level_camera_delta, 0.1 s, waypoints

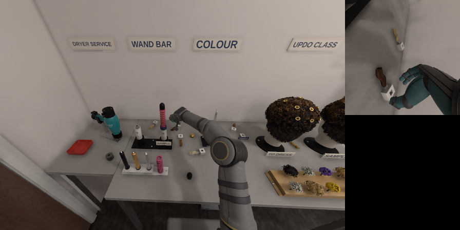R 28 523 651, 35 85 39, -75 0 66, 43, tips 13 12 105, 18 67 105, 3 67 105. Base. Camera 577, 0 58 82, 100 0 0

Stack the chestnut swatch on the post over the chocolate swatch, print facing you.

R504511507501499500499t500500500i500500500m500500500 B500501500
